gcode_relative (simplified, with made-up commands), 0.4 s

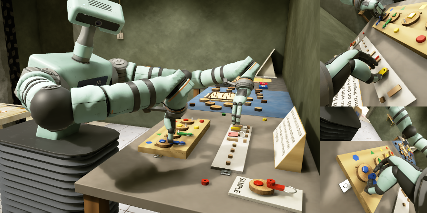R 525 -121 833, 0 0 -100, -33 94 0, 15, tips 14 20 91, 14 58 92, 5 36 60. L 692 122 849, 0 1 -100, 0 100 1, 24, tips 13 -21 105, 20 -58 106, 6 -57 105. Base. Camera 776 -846 1118, -35 91 -23, 93 37 1

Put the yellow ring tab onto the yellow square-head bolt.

T1 G91 G1 X0.3 Y0.6 Z7.6 A0.0 B0.0 C0.0 S15.0
T2 G91 G1 X0.0 Y0.0 Z0.0 A0.0 B0.0 C0.0 S24.3
